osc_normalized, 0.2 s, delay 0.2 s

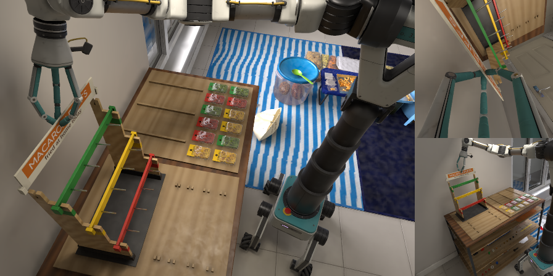R 605 -705 489, 38 1 -92, 63 72 27, 0, tips 0 -5 199, 8 5 199, -5 2 199. Base. Camera 862 -194 1020, -57 -25 -79, -45 89 4

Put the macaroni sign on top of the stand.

[0.006, 0.002, -0.022, 0.034, 0.009, 0.027, 0.99, 0.000, 0.000, 0.000, 0.000, 0.000, 0.000, 0.000, 0.000, 0.000, 0.000, 0.000, 0.000]
